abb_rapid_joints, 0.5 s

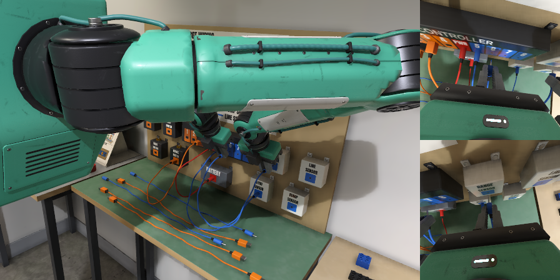R joints 96 46 -121 114 -137 56 -90, 621 -224 998, 57 1 -82, 0 -100 -1, 11. L joints 88 7 -111 95 -132 73 -79, 621 -63 998, 58 0 -81, 0 -100 -1, 11. Torso joints 760. Base. Camera -146 -589 1385, 75 57 -35, 62 -79 5
T_ROB_R: MoveAbsJ [95.8,45.9,-121.4,114.0,-137.3,56.2,-90.4], vmax, fine, tool0;
T_ROB_R: g_MoveTo 11.4;
T_ROB_L: MoveAbsJ [88.3,7.4,-110.6,95.3,-131.5,73.0,-78.7], vmax, fine, tool0;
T_ROB_L: g_MoveTo 11.5;
Set_torso [760.0];
Set_base [0.0,0.0,0.0];

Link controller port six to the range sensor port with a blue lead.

T_ROB_R: MoveAbsJ [96.0,45.5,-121.2,112.4,-136.2,55.4,-91.6], vmax, fine, tool0;
T_ROB_R: g_MoveTo 0.0;
T_ROB_L: g_MoveTo 0.0;
Set_base [-0.1,0.0,0.0];
